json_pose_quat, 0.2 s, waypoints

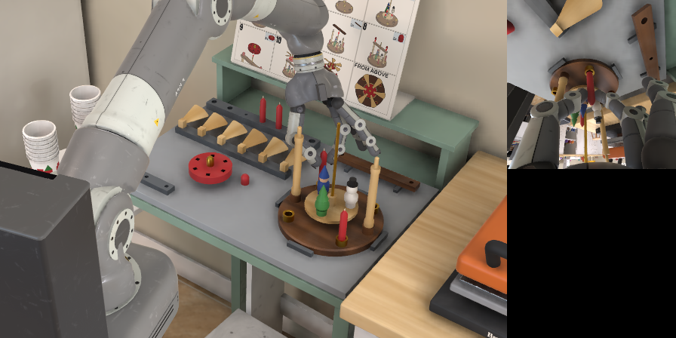R 690 -161 120, -28 -30 -91, 60 -80 8, 9, tips 0 -18 176, 30 96 175, 0 14 178, -30 98 176. Camera -658 -502 1095, 76 28 -59, 35 -94 2
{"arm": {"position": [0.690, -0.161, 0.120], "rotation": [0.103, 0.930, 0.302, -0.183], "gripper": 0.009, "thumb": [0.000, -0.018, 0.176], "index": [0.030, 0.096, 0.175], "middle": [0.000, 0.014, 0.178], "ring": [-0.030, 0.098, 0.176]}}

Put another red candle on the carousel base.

{"arm": {"position": [0.690, -0.161, 0.113], "rotation": [0.104, 0.927, 0.307, -0.187], "gripper": 0.000, "thumb": [0.000, -0.010, 0.173], "index": [0.030, 0.095, 0.175], "middle": [0.000, 0.003, 0.174], "ring": [-0.030, 0.098, 0.175]}}
